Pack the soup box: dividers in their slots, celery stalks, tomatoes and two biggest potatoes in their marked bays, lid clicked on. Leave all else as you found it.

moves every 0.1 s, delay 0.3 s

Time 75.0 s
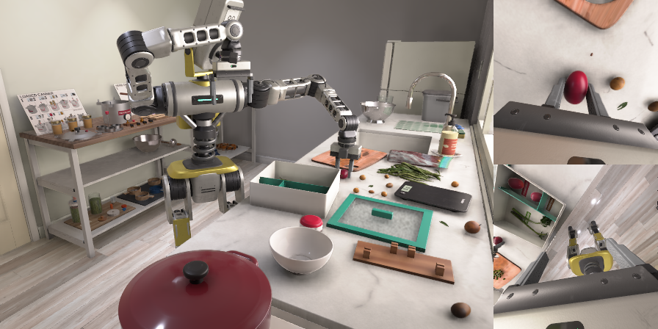C519 R488544526500600500407500464110e423502497 L597625570500600500587500451038e575541633

hold
L500491500
L499481499e496502508
L497467496500501500500
L493457491500503500500
L486457483500506500500
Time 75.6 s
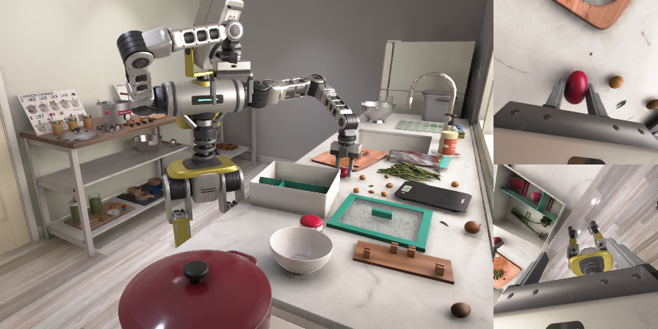C519 R488544526500600500407500464110e423502497 L597621570500600500587500451038e574541634

L480464473500509500500
L474476465500512500500
L471486461500514500500
L469494459500514500500
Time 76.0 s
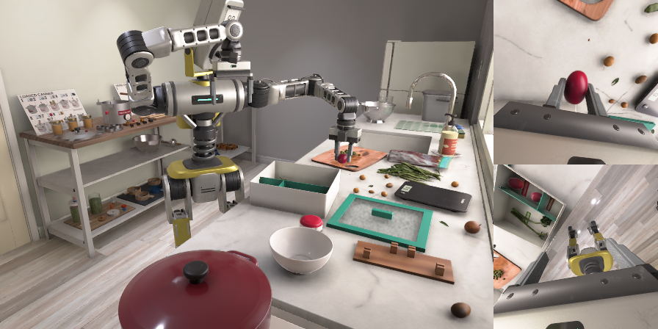C519 R488544526500600500407500464110e423502496 L591603563500600500583500444038e574542633

L469498458500514500500
L468500458500515500500
L468500458500515500500
L468500458500514500500
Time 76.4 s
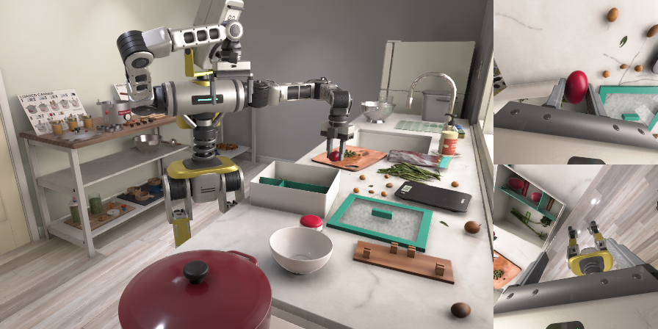C519 R488544526500600500407500464110e423502497 L578599545500600500569500427038e581545617

L468500458500514500500
L468500458500515501500e499506449
L469500458500515501500e495504449
L469500459499514500500e491503450
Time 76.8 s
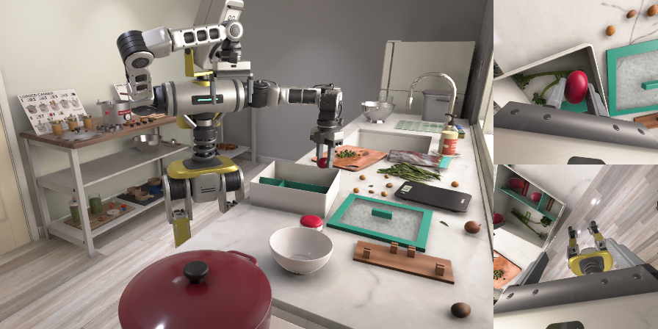C519 R488544526500600500407500464110e423502497 L565599527501600500551500414038e585550595

L470500461499513500500e489502455
L476500469499511500500
L483500478500508500500
L491500487500504500500
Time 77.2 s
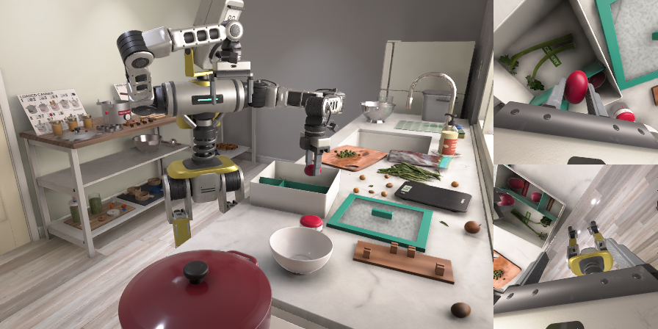C519 R488544526500600500407500464110e423502497 L551599509500600500531500405038e582551574

L496500493499502500500
L498500497
hold
hold
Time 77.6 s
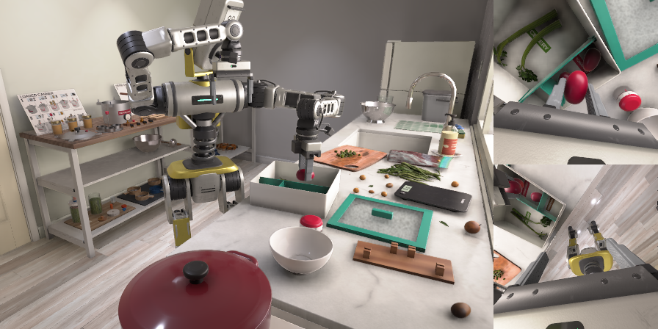C519 R488544526500600500407500464110e423502497 L546600502500600500524500403037e579552566

hold
L501501500500503500500
L501504500500506500500
L500513500500507500500
L500522499500507500500
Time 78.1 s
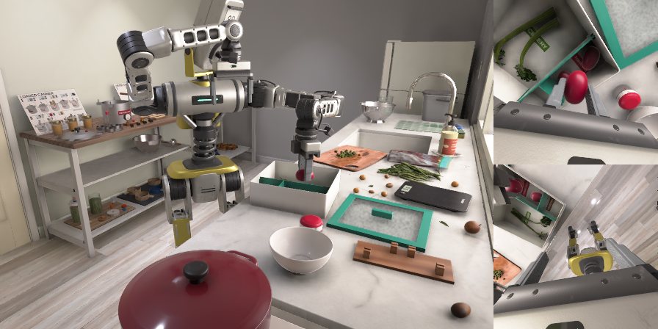C519 R488544526500600500407500464110e423502497 L546600501500600500523500403037e579552566

L500529500
L500532500
L500529500
L500522500
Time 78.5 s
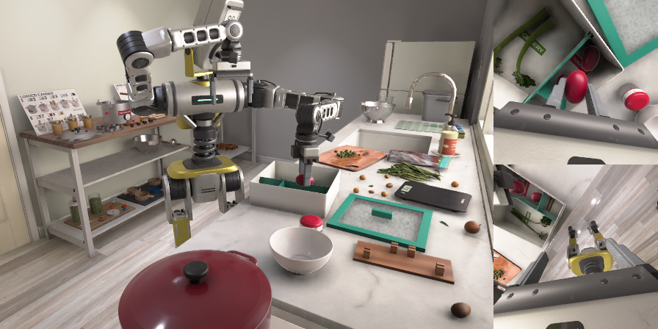C519 R488544526500600500407500464110e423502497 L546607501500600500513500401037e578555566

L500514500
L499507500
hold
L500500500
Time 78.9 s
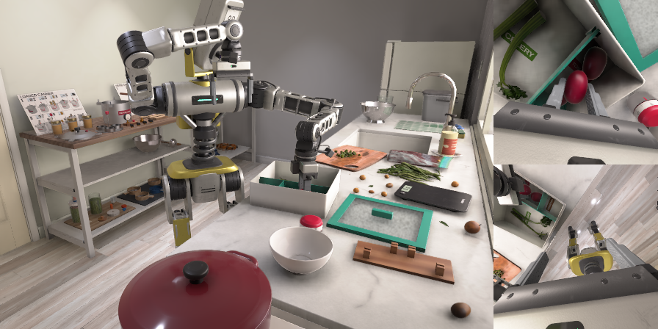C519 R488544526500600500407500464110e423502497 L546618501500600500513500401037e578560566

hold
hold
L500500500500501500507
hold
hold
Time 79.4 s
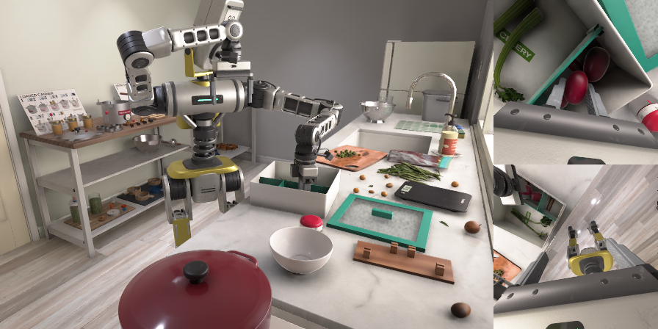C519 R488544526500600500407500464110e423502497 L546619501500600500513500401038e578560566

hold
hold
hold
L500493500
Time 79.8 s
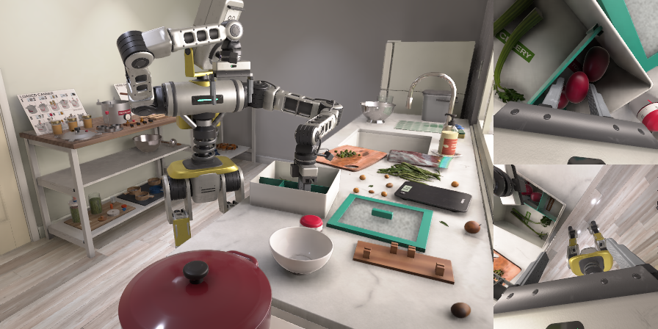C519 R488544526500600500407500464110e423502497 L546619501500600500512500401045e578560566

L500485500
L500472500e502486499
L500463500e502482498
L500463500
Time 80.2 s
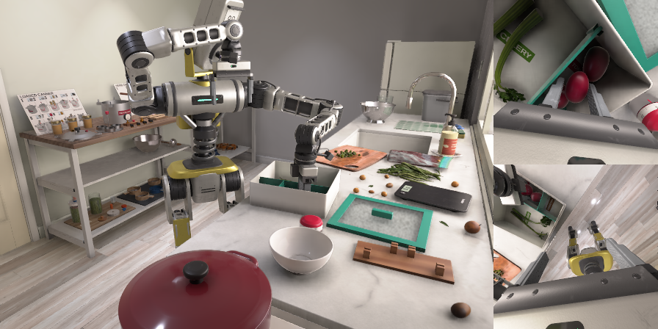C519 R488544526500600500407500464110e423502497 L546617501500600500512500401045e578559566

L500469500
L500478500
L500487500
L500494500
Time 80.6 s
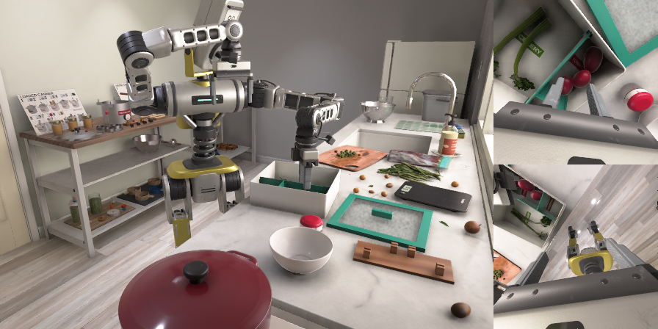C519 R488544526500600500407500464110e423502497 L546602501500600499512499401045e579552566

hold
hold
B500500499
B500500492
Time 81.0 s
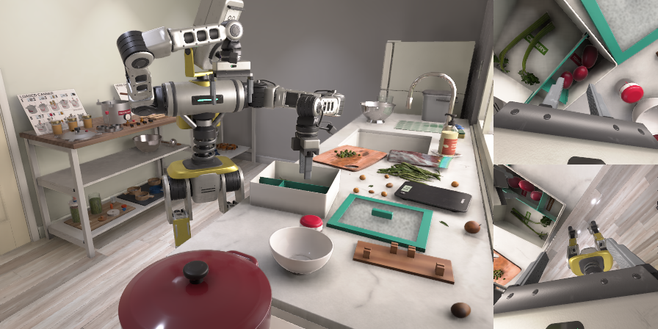C519 R488544526500600500407500464110e423502497 L546597501500600500512500401045e579551565

B500500480
B500500466
L499500499 B500500453
B500500442
